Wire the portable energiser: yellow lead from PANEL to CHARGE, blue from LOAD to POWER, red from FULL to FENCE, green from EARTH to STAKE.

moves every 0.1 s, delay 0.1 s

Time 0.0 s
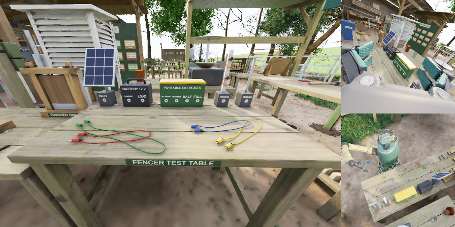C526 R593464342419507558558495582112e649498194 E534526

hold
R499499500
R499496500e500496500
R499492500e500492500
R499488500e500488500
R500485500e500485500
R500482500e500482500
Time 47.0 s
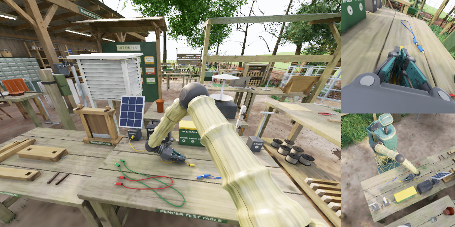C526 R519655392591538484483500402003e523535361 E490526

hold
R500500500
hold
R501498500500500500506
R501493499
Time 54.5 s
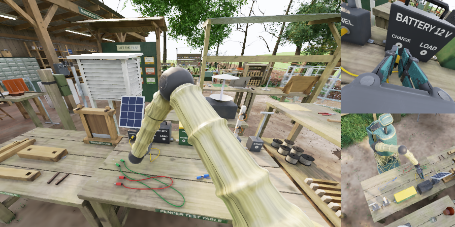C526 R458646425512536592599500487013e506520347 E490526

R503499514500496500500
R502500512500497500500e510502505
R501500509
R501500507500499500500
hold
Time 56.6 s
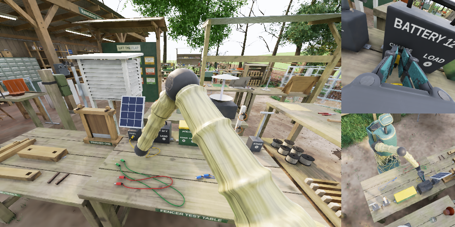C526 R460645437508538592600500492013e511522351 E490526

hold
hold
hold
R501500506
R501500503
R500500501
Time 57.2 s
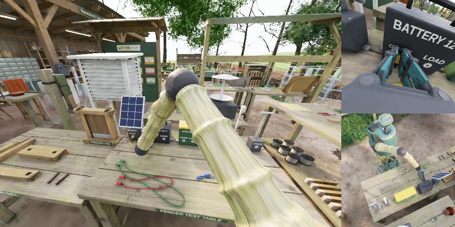C526 R460645437507538592600500492013e510522350 E490526

R500500498e501501502
hold
hold
hold
hold
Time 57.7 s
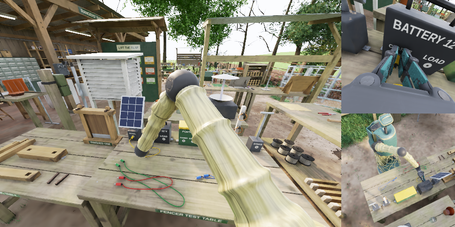C526 R460646436507536593600500492013e510523351 E490526

hold
R500500498499500500515
hold
hold
hold
R500495493499501500500
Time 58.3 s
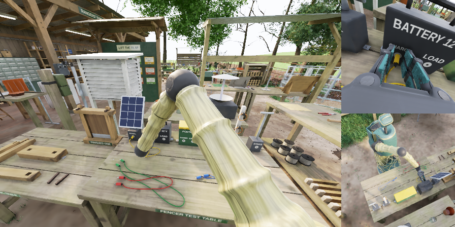C526 R460646436507537593600500492028e511522351 E490526

R502487481498502500500
R507481473493508501500e508474487
R513481472484517503500e519471488
R518485476477523506500e529476494
R520489480475525509500e536485502
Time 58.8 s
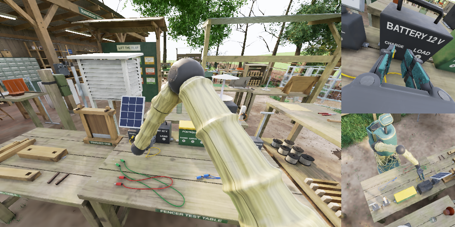C526 R463639427518547586598500480028e514513346 E490526

R520492483477526511500e541495509
R521495484478527512500e544503514
R523497484480528513500e547507515
R524498485482529515500e549509514
R525499484485529516500e550509512
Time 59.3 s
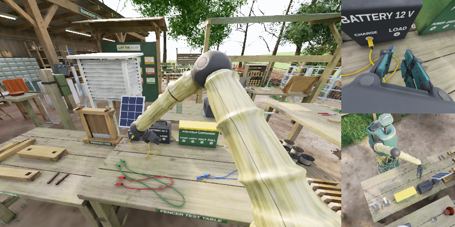C526 R475635417537581546577501437028e536510350 E490526

R526499482487530516500e552508509
R526500481489531516503e553506505
R526500480492532516500e552504501
R525500479495533516500e551500496
R525501478497533515500e549497492
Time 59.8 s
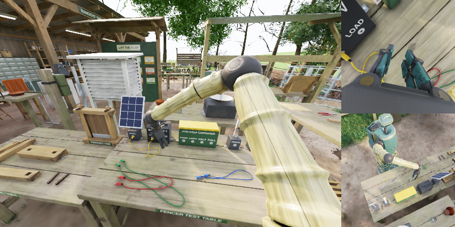C526 R488635407525597509533501405031e562512354 E490526

R524501478498533513505e544494488
R523501477500535511500e538490484
R522501476501535508503e529486482
R520500476501535506500e520482481
R519500478501535503504e510479481
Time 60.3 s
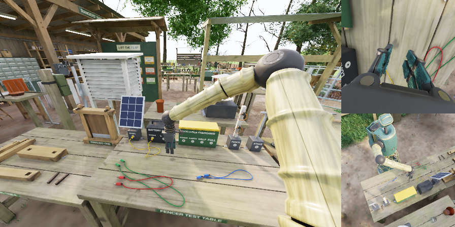C526 R501635396504600499470501405039e584507346 E490526

R518500478500535501500e501478481
R517500479499535499504e495478483
R516500480497535498500
R516500482495535497504
R515500484492534496500
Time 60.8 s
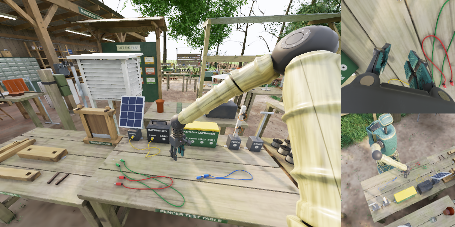C526 R512636383501600497414499448050e584494336 E490526

R515499486489533496504e500498497
R515500488487533497500e509504501
R516500490486532499503e517509503
R516501490485531500500e524513504
R516501491483531503503e532518504
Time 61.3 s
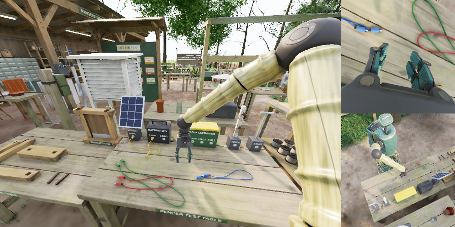C526 R520635377499598478400499502058e587495335 E490526

R517501493482530505500e540522503
R518501494481529508500
R519503493481528510500
R520504494482528513503
R520504494483527515500
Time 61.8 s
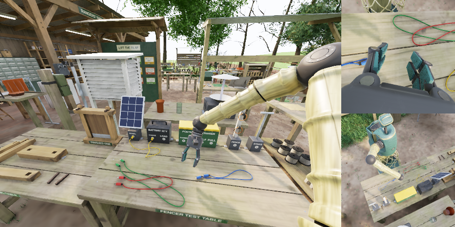C526 R529636373470584455417500555061e609507335 E490526

R522505492484526517500e563541480
R523507492485525519500e553534478
R523509491487524520500e543528478
R522512490490522520500e536525480
R518516490493517516500e529524485
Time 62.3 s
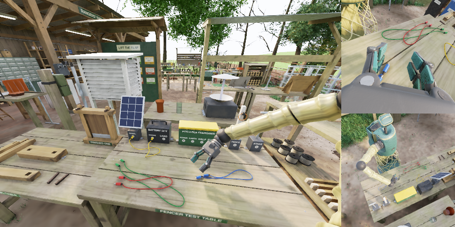C526 R541639370426553460452500588064e639525326 E490526

R512519491496510510500e520523493
R506516494e510517499
R501508498
hold
R499499499
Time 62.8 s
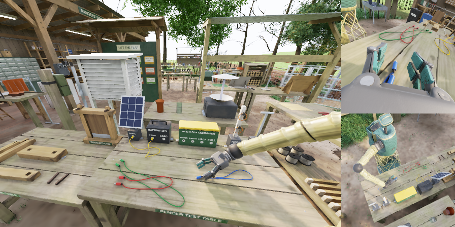C526 R547647366412537470468500595064e648535322 E490526

R500499499500500500500
R500500500
hold
hold
hold
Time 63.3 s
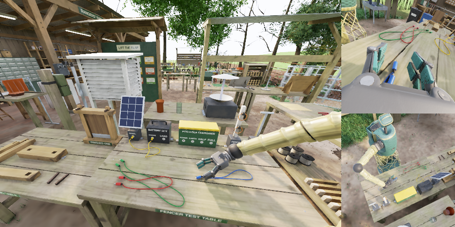C526 R547647366412537470468500595064e648535322 E490526

hold
R498504500500501500461
R497509500500502500500
R498513500500502500500
R499515501500502500500
R499515501
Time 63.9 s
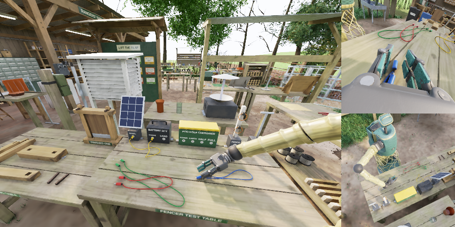C526 R547651366412537472470500595026e649538323 E490526

R499512500
R499508499
R499505499
hold
hold
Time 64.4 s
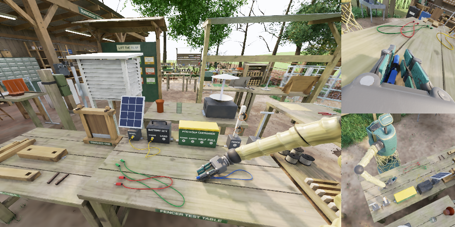C526 R546656367411537473471500596025e648542326 E490526

hold
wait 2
R499500499
R499497499
hold
R499497500500500499475
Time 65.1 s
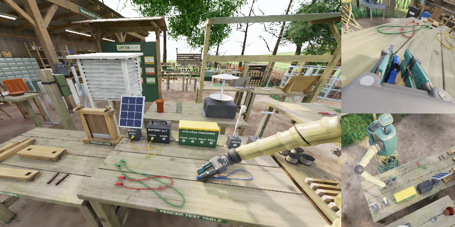C526 R546655366411537473471500596025e648541325 E490526

hold
R500499500500500500500
R500500499
R499499500
R498491500
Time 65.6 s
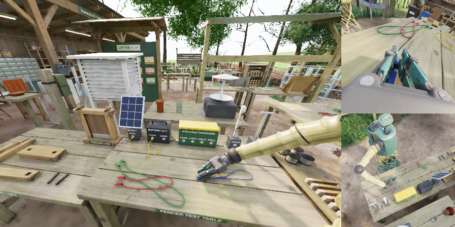C526 R546655367411537473471500596013e648540325 E490526

R496481502
R487470506501503498500
R477465511501507496500
R471470513501513493500
R470478514501518491500
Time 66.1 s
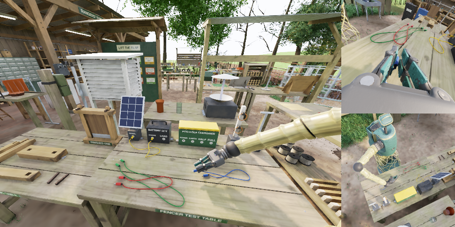C526 R540642370411542480478500598013e647532322 E490526

R471485514501521490500
R473489514501522491500
R474492515500523492500
R475494515499523493500
R476495515499523493500
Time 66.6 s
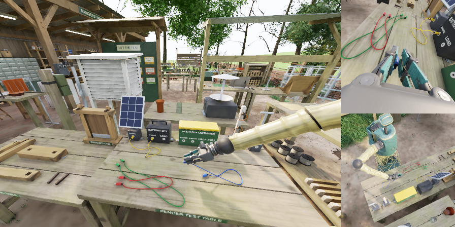C526 R525635378418556514517500599013e644522318 E490526

R477497515498523494500
R477498515498524496500e517544511
R478499515499524497500e512547517
R480499516500524499500e499536523
R479499517501524500500e487527529
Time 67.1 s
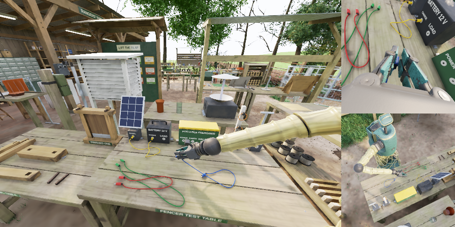C526 R511634386438564546559500581013e646538326 E490526

R478500517501524501500e479523533
R479501517502524502500
R479502518503524502500
R479503518504524502500
R479503517506524502500
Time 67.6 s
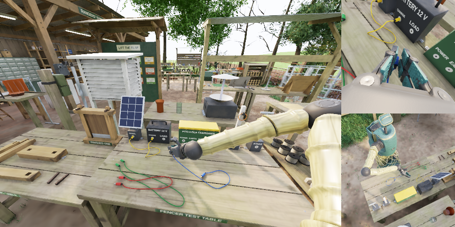C526 R501634395459561568586500552013e634545341 E490526

R479504517507523503500
R479506518508523502500
R479507519509522502500
R479508521510522501500
R479510523511522500500
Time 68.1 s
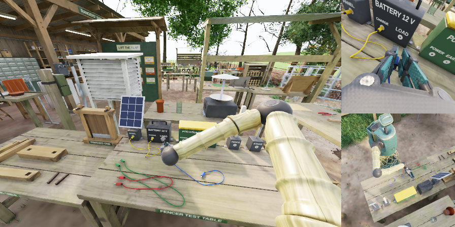C526 R490637404489549586599500513013e606551360 E490526

R480514527510519500500
R482516531509515500500
R490515528505509499500
R497512521
R500506512501500500500
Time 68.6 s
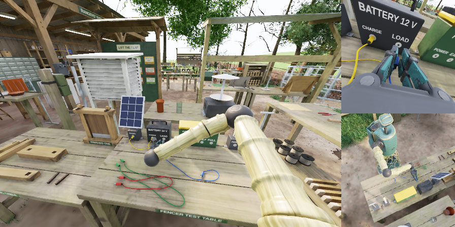C526 R482644419513537592599499486013e579563371 E490526

hold
R500501500
hold
hold
hold
R500499504
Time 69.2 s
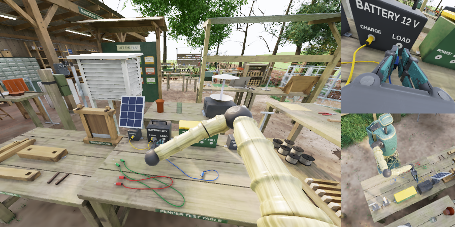C526 R482645420513537592599500487013e579563371 E490526

R501499509
R502499513500501500500
R503499514500502500500
R502499513
R502500512500501500500
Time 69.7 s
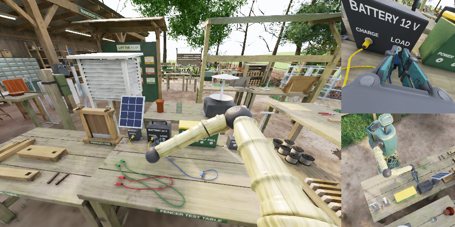C526 R483645426514537592599500485013e579563371 E490526

R502500509
R501500506
hold
hold
hold
